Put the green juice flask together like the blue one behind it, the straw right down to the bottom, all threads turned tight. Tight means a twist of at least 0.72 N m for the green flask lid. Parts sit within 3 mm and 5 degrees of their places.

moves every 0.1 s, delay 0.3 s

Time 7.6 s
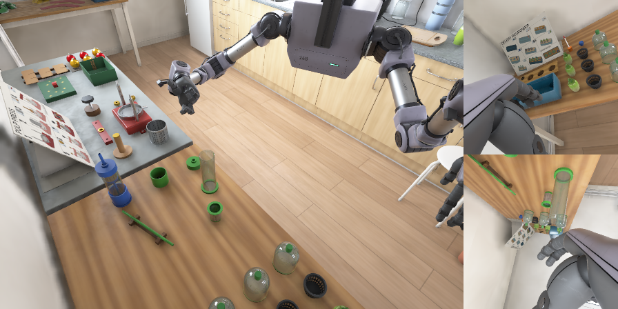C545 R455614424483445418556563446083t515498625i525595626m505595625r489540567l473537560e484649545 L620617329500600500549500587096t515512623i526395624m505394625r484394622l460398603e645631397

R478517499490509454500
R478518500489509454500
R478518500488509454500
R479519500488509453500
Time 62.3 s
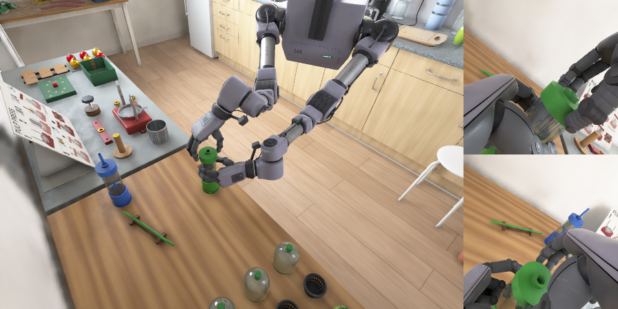C545 R482646395500600499418499443065t515507624i524587625m505586626r488541559l473538554e534639472 L480661396421518559560500580039t515480624i523427625m505425625r488457556l472460551e585637448

R500499500500441499500r500500502 Lt501487498i501506500m499507499
R500499500500442499500 Li501506499m499507498
R500499500500443499500t500504500i500497500m500497500 Li501506499m499507498
R500499501500443498500t500506500i500495500m500495500 Lt500489498i501505499m499506498
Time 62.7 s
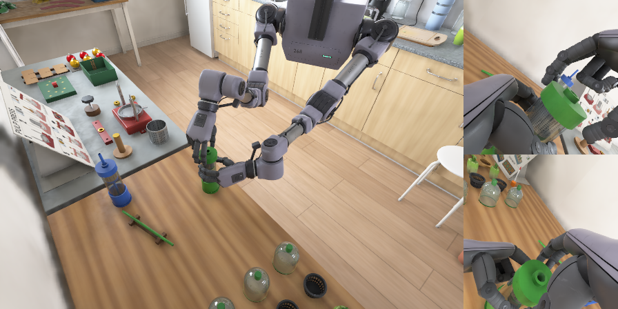C545 R482646395500600499485499401066t515506624i524587625m505587626r489540565l473537559e519640476 L480661396421518559560500580039t515480624i523427625m505425625r488457556l472460551e585637448

R499499501500447498500t500506500i500495500m500495500 Lt500490499i501504500m499505499
R499498501500457499500t500505500i500500501m500495500 Lt500491499i501503500m499505499
R500499501501474499500t500506500i500501500m500500499 Li501503499m499504499
R501499501501499499500m500501500 Lt500492498i501502499m499503499
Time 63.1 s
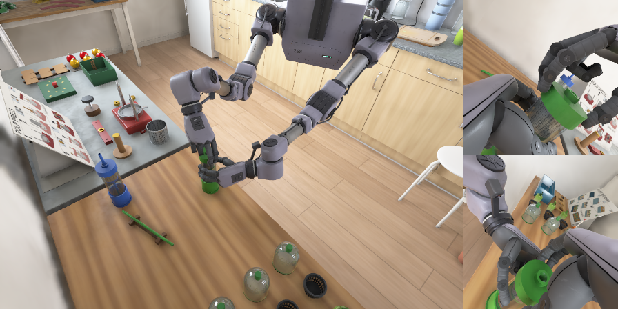C545 R482646395501600499561499421059t515511624i524585625m505584626r489540566l473538559e505625473 L480661397421518559560500580039t515480624i523427625m505425625r488457556l472460551e585637448

R501500501501523499500i500498500m500496499 Lt501483496i500506499m499507498r500500501l500500501
R501501501500541500500t502520496i499488499m500485497r500501498l500500499 Lt503468490i500514497m499514496r500501502l500501501
R501500501500548500500t504536490i498480498m500476494r500500497l500500497 Lt505456482i499521494m500521492r500501501
R500500501500541500500t505543485i498477497m500474493r500500497 Li499521494m500521492
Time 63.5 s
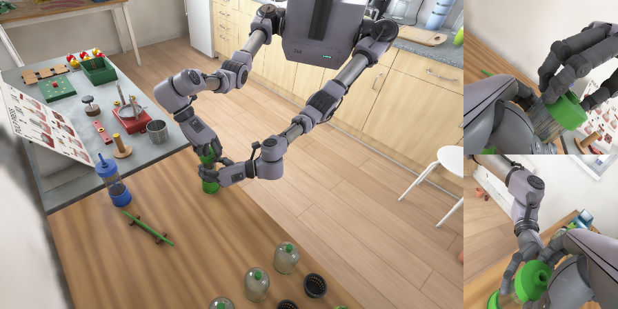C545 R482646395501600500577499437056t515515624i524586625m505585626r489540566l473538559e504622472 L480661396421518559559500580039t515481624i523427625m505425625r488457556l472460551e585637448

R500499500500529500500r500500497l500500498 Lt505456482i499522494m500523492r500499499l500499499
R499499500500515500500t506544484i498475496m500473492r500500497l500500498
Rr500500497l500500498 Lt505456481
Rr500501497l500500498
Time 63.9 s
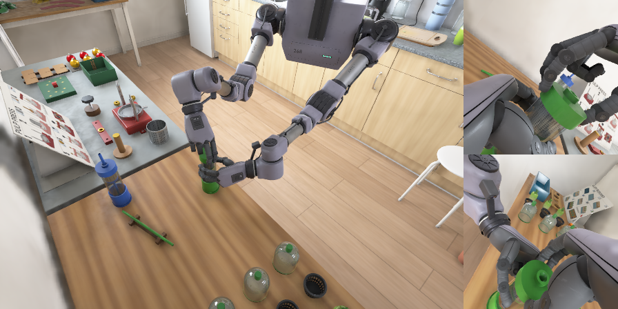C545 R482646395501600499529499404051t514517624i524584625m505583625r489540562l473538556e513636476 L480661397421519559560500580036t515478624i523428625m505426625r488458557l472461552e585636448

hold
R500500500500503500500r500501498l500501498
R500502500500510500500
R500504500500517500500r500501498l500501498
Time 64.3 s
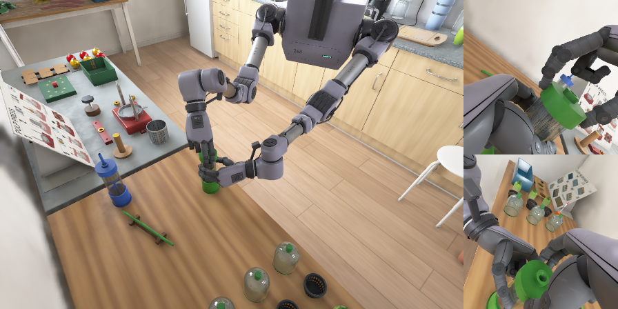C545 R482646395501600499521499402051t515517624i524584626m505582625r488541559l473538554e513637476 L480661397421518559560500580036t515479624i523428625m505427625r488457557l472460551e585636448

R500506500500520500500
R500508500500521500500
R500507500500521501500r500501500l500501499
R500507501500521501500
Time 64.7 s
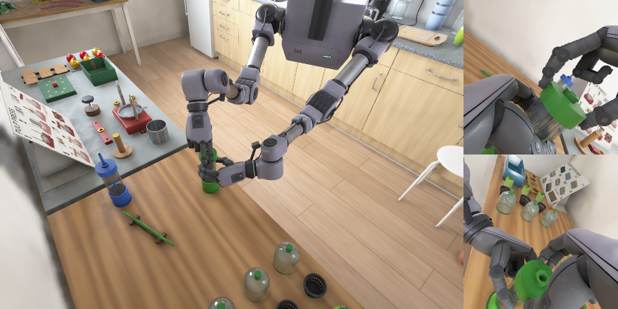C545 R482646395501600499505499400051t515517624i524583626m505582625r488542556l473539552e518639476 L480661396421518559560500580036t515478624i523428625m505426626r488457557l472460551e585636448

R500507501500521500500
R500506501500521500500
R500506500501520500500
R500506500501521500500
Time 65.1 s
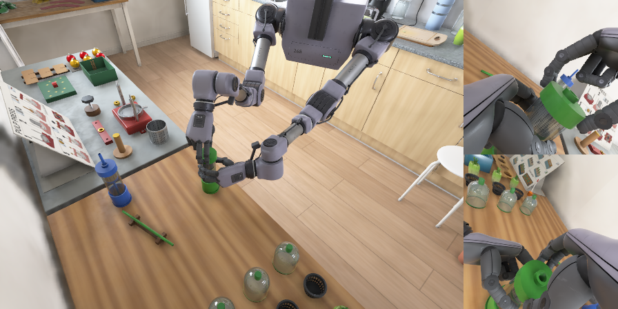C545 R482646395500600498476498403051t516516624i524583626m505581625r488543556l472540551e525641476 L480661396421518559560500580036t515478624i523428625m505426626r488456557l472460551e585636448

R500505500500521501500
R500506501500521501500
R500506501500521501500
R499506500500521500500
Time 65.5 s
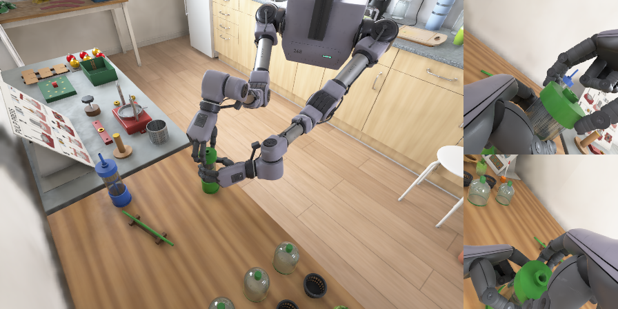C545 R482646395501600499449499414051t516515624i524582626m505581625r488543556l472540551e530641474 L480661396421519559560500580036t515478624i523428625m505426626r488456557l472460551e585636448

R499506500500521500500
R499505501501521501500t507547483i498479496m500476493l500501500
R499506501501522501500
R498506502501522501500
